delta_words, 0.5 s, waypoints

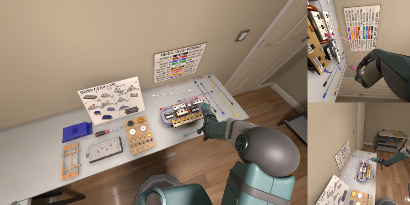R 367 714 392, 61 67 42, -32 -27 91, 0, tips 15 43 108, 19 52 110, 7 46 62. Base. Head 82 58. Camera 930, 0 85 53, 100 0 0

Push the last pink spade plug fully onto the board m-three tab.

R left 40 near 3 tipright 1t505515490i504484488m500500500 B500500500
